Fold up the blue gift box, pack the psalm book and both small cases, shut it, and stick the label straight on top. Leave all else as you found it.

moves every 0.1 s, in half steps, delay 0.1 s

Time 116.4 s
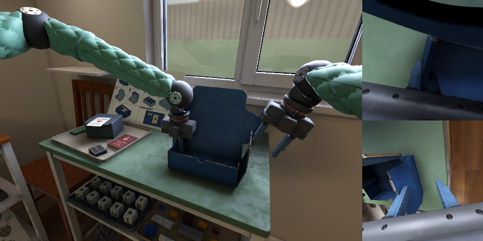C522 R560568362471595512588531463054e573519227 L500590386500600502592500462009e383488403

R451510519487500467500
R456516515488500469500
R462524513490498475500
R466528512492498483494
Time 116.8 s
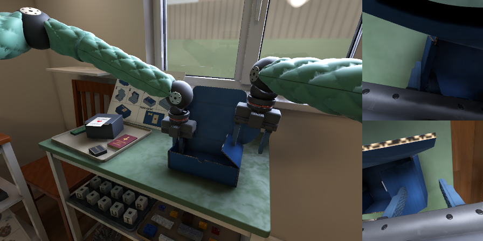C522 R551571366495600503592506461066e571513238 L500590386501600502592500461009e383488403

R475534507
R481536505499500498476
R487532503
R491530502500500500492
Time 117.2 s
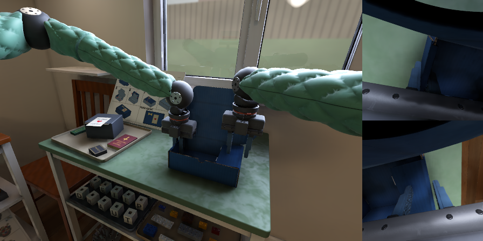C522 R546578368500600500592500462041e571514243 L500590386500600502592500462009e383488403

R494528499
R499532498e498512514
R500538497
R503538497500500500489
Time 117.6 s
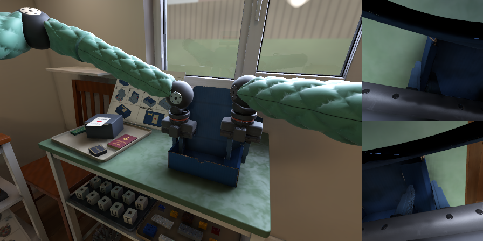C522 R546584368500600500592500462034e571515244 L500590386500600501592500462009e383488403

R506528495
R503518495500500500488
R506510495
R508510494500500500490
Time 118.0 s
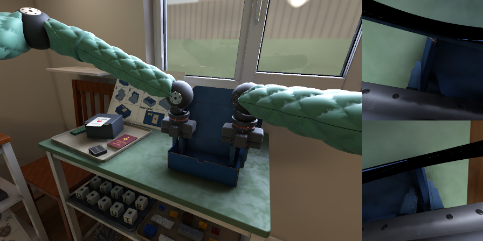C522 R547587367500600500592500462021e571517244 L500590386500600501592500462009e383488403

R508510494499500498490
R506514495499500498490
R506524495
R503534495
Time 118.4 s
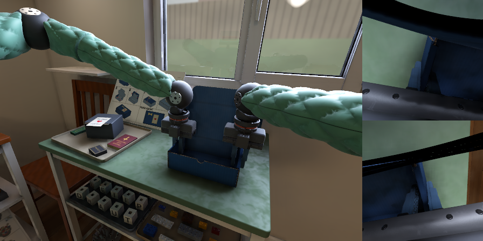C522 R548587367498600501592503462018e571518243 L500590386500600501592500462009e383489403

R503542495
R505546493
R505546493
hold
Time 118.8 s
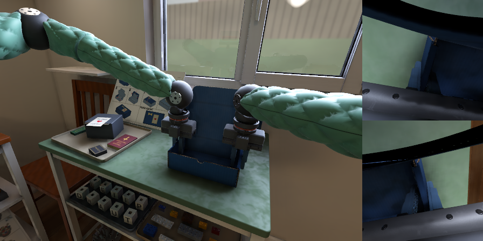C522 R548589367499600502592502462019e571518243 L500590386500600501592500462009e383489403

R505534493
R505524493496500498510 L499502498500500500511
R502516496497500500505
hold
